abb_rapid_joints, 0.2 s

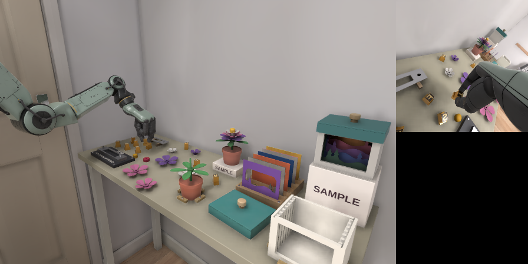R joints 11 24 84 -37 -99 72, 621 -226 78, 0 1 -100, -4 -100 -1, 3, tips 19 39 148, 21 71 150, 8 52 81, -13 50 72. Torso joints 681. Base. Camera -236 -774 419, 90 32 -30, 33 -94 -1
MoveAbsJ [11.2,24.2,83.5,-36.8,-99.2,72.2], vmax, fine, tool0;
g_MoveTo 3.1;
Set_thumb [19.2,39.3,148.2];
Set_index [21.4,70.7,149.8];
Set_middle [8.4,52.3,80.5];
Set_ring [-13.4,49.6,71.7];
Set_torso [680.6];
Set_base [0.0,0.0,0.0];

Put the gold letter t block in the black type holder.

MoveAbsJ [12.3,17.1,94.7,-31.5,-91.6,53.9], vmax, fine, tool0;
g_MoveTo 0.0;
Set_thumb [20.5,53.2,144.3];
Set_index [23.2,57.4,145.2];
Set_middle [8.3,52.1,77.6];
Set_ring [-13.4,50.0,69.6];
